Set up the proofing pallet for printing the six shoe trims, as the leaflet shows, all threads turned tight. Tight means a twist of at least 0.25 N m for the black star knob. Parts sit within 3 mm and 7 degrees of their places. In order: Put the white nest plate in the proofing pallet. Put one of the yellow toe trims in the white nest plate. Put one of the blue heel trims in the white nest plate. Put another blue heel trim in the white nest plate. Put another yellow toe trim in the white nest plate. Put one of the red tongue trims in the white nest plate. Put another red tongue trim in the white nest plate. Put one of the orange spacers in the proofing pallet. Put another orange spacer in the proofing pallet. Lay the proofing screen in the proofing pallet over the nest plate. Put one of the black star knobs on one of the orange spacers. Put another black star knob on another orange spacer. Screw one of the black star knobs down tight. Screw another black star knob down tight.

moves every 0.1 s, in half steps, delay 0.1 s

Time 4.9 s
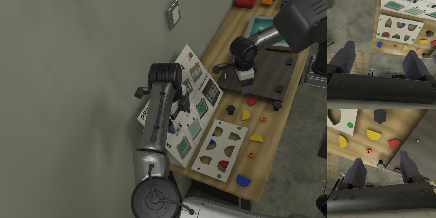C549 R539721451501600500480500598066e616676484 L477678389500600500547500588094e470647311

R432560398498430501500 L455500420
R432562398500430500500 L457500420
R433560397500434500500 L459500427
R433556397500440500500 L463500435
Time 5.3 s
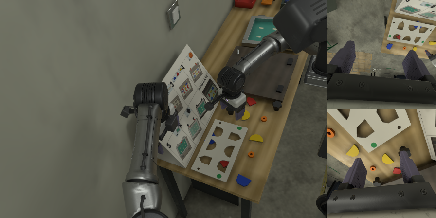C549 R525734430500600500435500576066e593685480 L468678373500600500547500588094e467648294

R438544406500450500500e401528454 L470500447
R449534420499462502500e416518454 L477500458
R463520443499476502500 L486500471
R475512463500486500500 L491500481
